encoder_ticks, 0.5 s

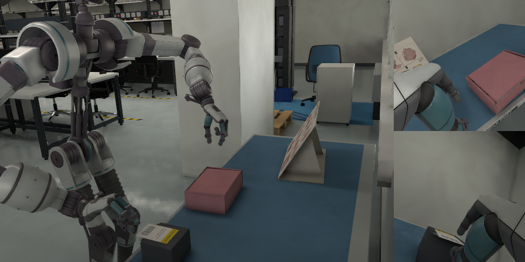R joints 8 69 -57 113 -76 -69 141, 486 -386 88, 83 1 -56, 55 -19 81, 14, tips 21 34 153, 23 82 154, 9 54 91. L joints 82 74 -102 129 33 -41 73, 507 235 165, -4 -20 -98, -98 19 0, 22, tips 21 -28 153, 22 -88 154, 9 -54 93. Torso joints 547. Base. Camera 1155 -1194 714, -44 85 -30, 90 44 -6
2138,2829,1399,3337,1179,1263,3653,14,21,34,153,23,82,154,9,54,91,2976,2888,886,3515,2419,1580,2875,22,21,-28,153,22,-88,154,9,-54,93,547,0,0,2048

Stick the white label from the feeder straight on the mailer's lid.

2164,2789,1408,3283,1155,1284,3671,11,22,36,153,23,81,155,8,54,92,2976,2888,886,3515,2418,1580,2875,23,21,-28,153,22,-88,154,9,-54,93,547,0,0,2048
